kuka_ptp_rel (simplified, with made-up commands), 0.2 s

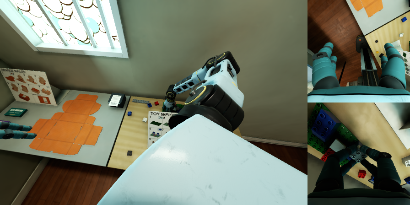R joints 25 84 -79 93 -103 37 119, 280 -487 847, 0 0 -100, 25 97 0, 5, tips 20 -10 130, 19 11 131, -19 11 130, -19 -13 130. L joints 111 42 -93 100 -73 98 -31, 458 152 1266, 0 0 -100, 0 -100 0, 112, tips 19 66 131, 19 -66 131, -19 -66 131, -19 66 131. Torso joints 873. Base. Head -52 54. Camera 98 -59 1563, 36 -46 -81, -79 -62 0

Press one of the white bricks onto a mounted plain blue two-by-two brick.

R: PTP_REL {A1 0.01, A2 0.11, A3 0.02, A4 0.14, A5 -0.01, A6 0.04, A7 0.04}
R: GRIP(10.7)
R: SET_thumb({thumb_x 0.0, thumb_y -6.0, thumb_z 0.4})
R: SET_index({index_x 0.0, index_y 6.1, index_z 0.7})
R: SET_middle({middle_x 0.0, middle_y 6.0, middle_z 0.6})
R: SET_ring({ring_x 0.0, ring_y -6.1, ring_z 0.5})
